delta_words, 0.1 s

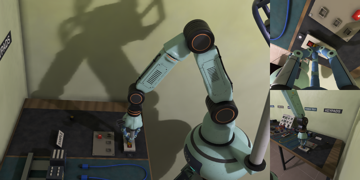R 84 980 1080, -1 100 -1, -9 0 100, 0, tips 0 -7 148, 7 4 148, -7 4 148. Base. Camera 1883, 6 55 83, 99 -11 0

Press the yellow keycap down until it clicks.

R down 7t500506497i494496496m507496496
